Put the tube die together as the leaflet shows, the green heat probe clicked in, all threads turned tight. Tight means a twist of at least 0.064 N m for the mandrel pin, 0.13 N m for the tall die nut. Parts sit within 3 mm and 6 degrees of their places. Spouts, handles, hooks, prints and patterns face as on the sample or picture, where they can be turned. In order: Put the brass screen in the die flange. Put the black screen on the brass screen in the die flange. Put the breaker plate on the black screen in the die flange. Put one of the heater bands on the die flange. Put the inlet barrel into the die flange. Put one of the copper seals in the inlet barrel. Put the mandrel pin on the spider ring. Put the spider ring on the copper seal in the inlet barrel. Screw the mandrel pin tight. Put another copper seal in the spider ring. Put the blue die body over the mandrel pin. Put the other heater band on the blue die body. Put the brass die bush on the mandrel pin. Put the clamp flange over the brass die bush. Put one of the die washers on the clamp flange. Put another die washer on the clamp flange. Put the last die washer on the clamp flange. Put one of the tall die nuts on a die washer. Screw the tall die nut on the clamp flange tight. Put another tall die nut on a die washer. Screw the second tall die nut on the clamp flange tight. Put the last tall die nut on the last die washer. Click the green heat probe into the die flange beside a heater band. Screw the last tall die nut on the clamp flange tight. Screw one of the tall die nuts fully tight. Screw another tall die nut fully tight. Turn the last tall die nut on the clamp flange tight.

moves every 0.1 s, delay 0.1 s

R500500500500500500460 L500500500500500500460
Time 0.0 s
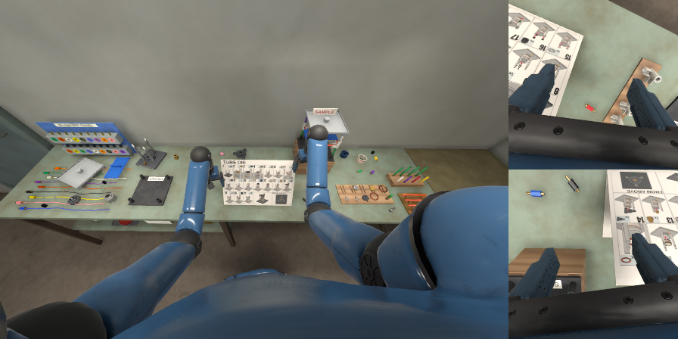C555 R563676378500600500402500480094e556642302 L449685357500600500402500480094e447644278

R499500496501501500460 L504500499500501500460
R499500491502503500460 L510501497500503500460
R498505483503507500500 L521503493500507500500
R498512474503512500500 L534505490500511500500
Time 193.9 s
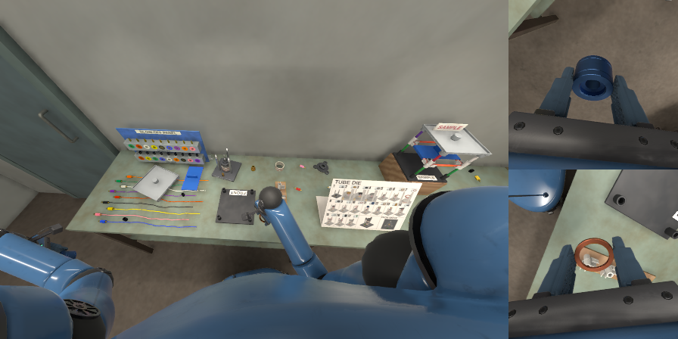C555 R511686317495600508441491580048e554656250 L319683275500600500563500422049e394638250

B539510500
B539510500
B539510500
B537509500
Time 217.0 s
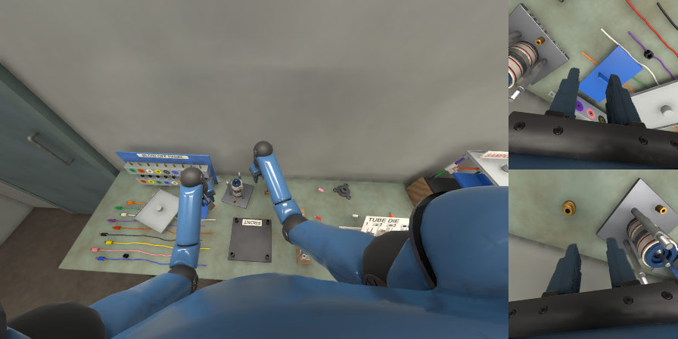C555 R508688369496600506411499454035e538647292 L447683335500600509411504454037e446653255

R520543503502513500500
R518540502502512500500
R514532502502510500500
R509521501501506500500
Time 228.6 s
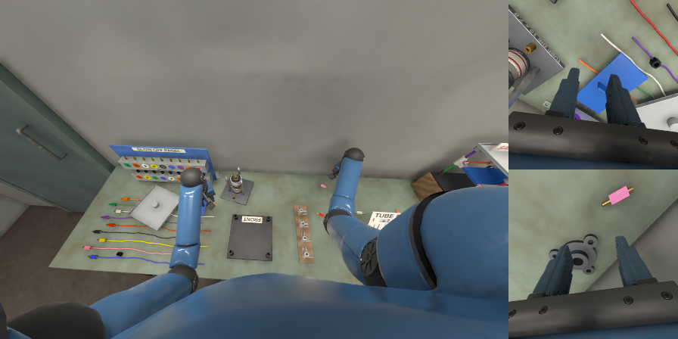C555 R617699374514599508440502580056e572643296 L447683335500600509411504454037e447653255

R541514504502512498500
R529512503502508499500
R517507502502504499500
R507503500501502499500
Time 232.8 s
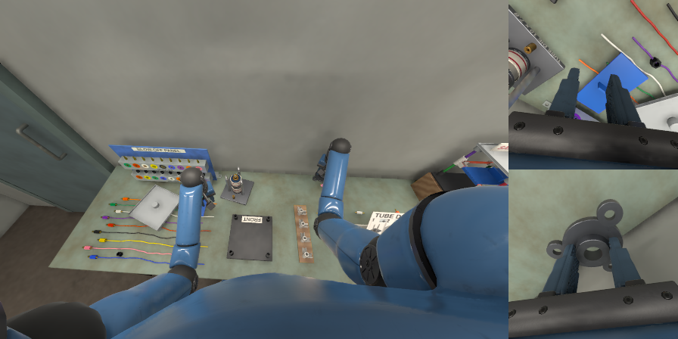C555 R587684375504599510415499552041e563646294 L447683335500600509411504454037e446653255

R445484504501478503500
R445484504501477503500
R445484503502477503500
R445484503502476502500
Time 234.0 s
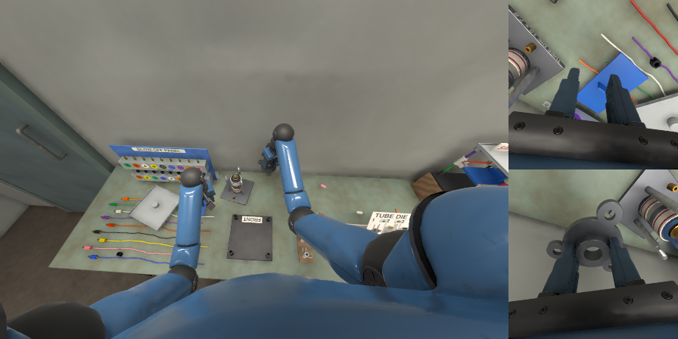C555 R515666376483598513416493446041e541644299 L447683335500600509411504454037e447653255

R447495490503471499500
R449500489503471499500
R452506489502471498500
R457509490502473498500
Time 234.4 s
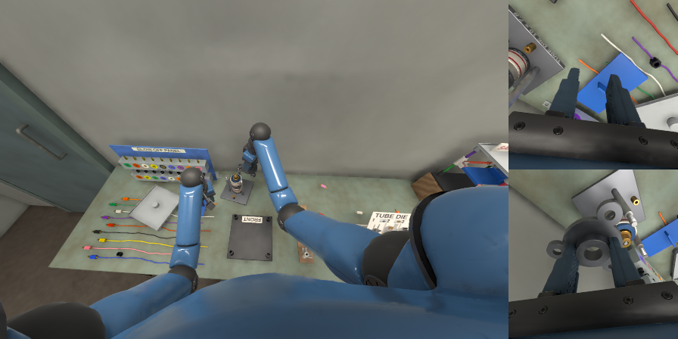C555 R492665372480598509448497415041e532641300 L447683335500600509411504454037e447653255

R470508492501481498500
R482504495501489499500
R492501497501495500500
hold
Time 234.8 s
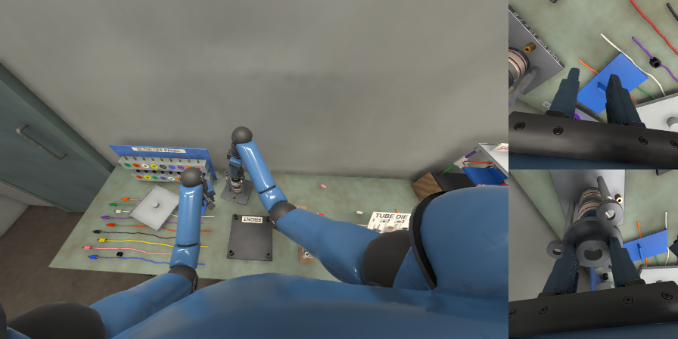C555 R477669369481598505476500403041e526638301 L447683335500600509411504454037e447653255

R502498499500500500500
hold
R500499500
R500502499
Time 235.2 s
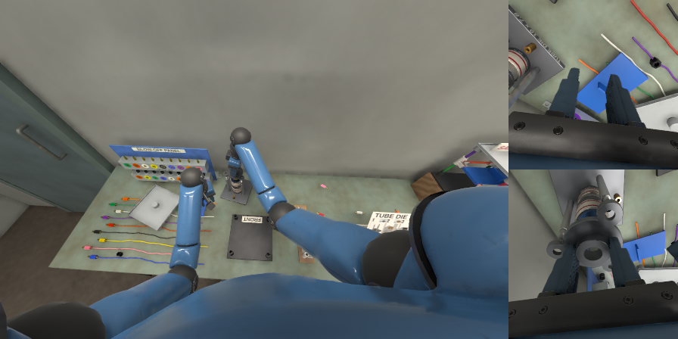C555 R477669368481598505477500403041e525638301 L447683335500600509411504454037e446653255

R500506499500501500500
R500509499
R501511499
R501511499
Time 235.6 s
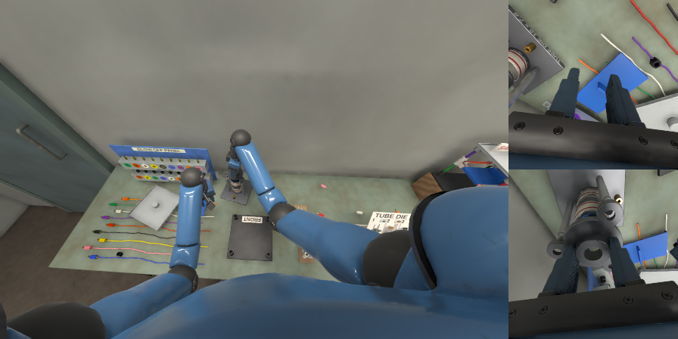C555 R477672368481598505476500403041e526639300 L447683335500600509411504454037e447653255

R501511499
R501510500
R501508500
R501503499
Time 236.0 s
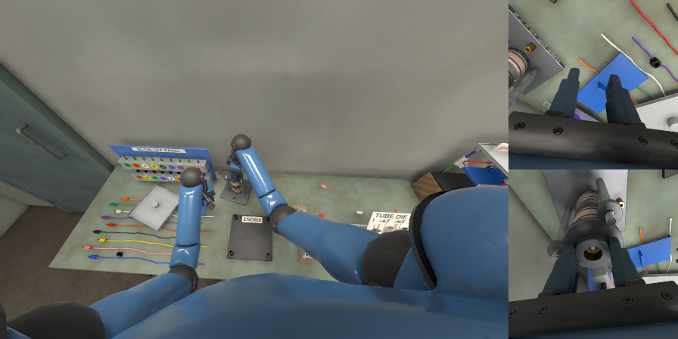C555 R477677368481598505476500403041e526640298 L447683335500600509411504454037e447653255

hold
hold
R501500499500500500510
R501500499500500500506
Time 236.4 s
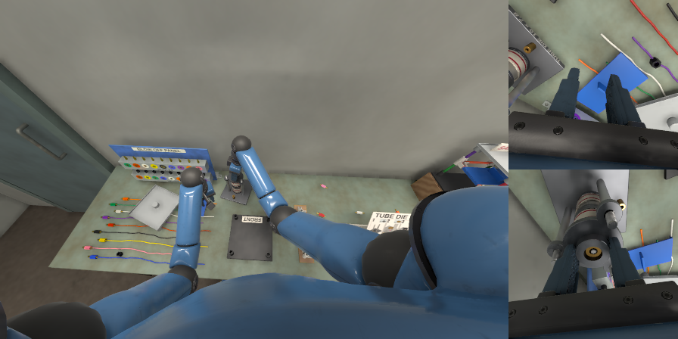C555 R477679368481598505476500403041e527640298 L447683335500600509411504454037e447653255

hold
hold
hold
R500500500
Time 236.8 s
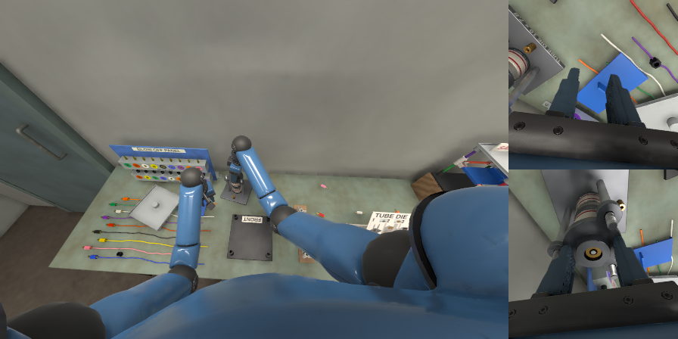C555 R477679368481598505476500403048e527640298 L447683335500600509411504454037e447653255

hold
hold
R500496500 L503499497500501500500
R500491499 L508497493501503500500
R503483498501500500490 L517495485502506499500
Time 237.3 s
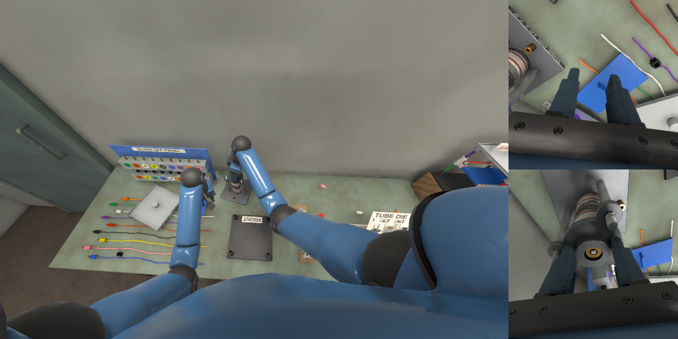C555 R477678368481598505476500403047e527640298 L447683335500600509411504454037e447654255

R509475494502501500500 L528493476504509499500
R520475488503503500500 L534492471505511499500
R533482482505504501500 L536491469505513499500
R541491478505504500500 L531492473504511499500
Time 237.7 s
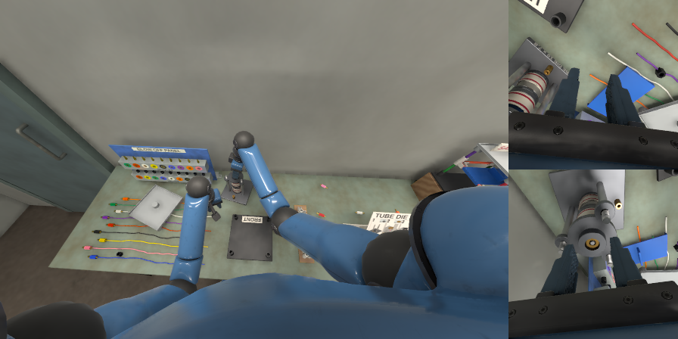C555 R481669366481598508474503403036e529642296 L458681326502599514406507466037e448655245

R544499476505505500500 L521495482502507500500
R544505477505506499500 L512498491501504500500
R544508478503506498500 L504499497
R544509477502507498500
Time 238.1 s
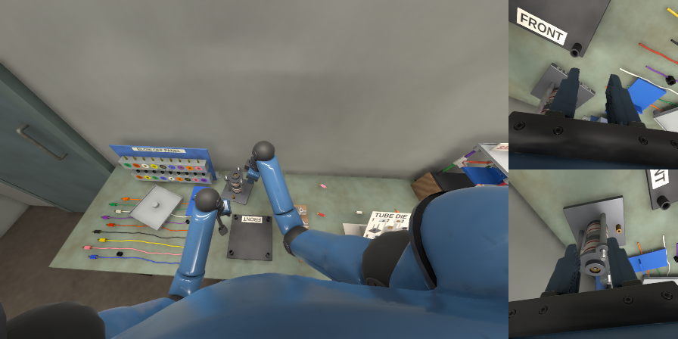C555 R500668356482597518467511406037e539651283 L468678317504598518403508478037e447656238

R544510477501508498500
R545510477500509498500
R546510477499510497500
R546510477498511497500
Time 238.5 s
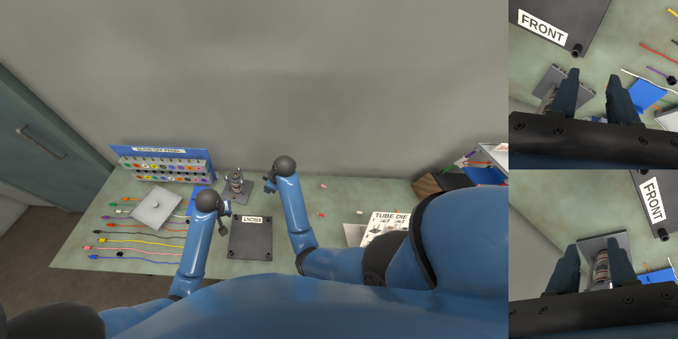C555 R520672346486597522456514411037e548655268 L468678317505598518403509478037e448656237

R545510478498511497500
R543509480498511496500
R541509481497512496500 L500500500
R533507485498510497500
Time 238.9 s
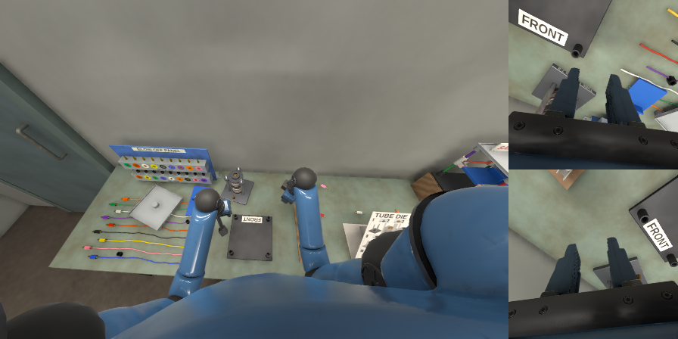C555 R540676337494598521442514419037e552656255 L468678317505598518403509478037e448656237

R522505490499506497500
R512502494499503498500
hold
R500500500
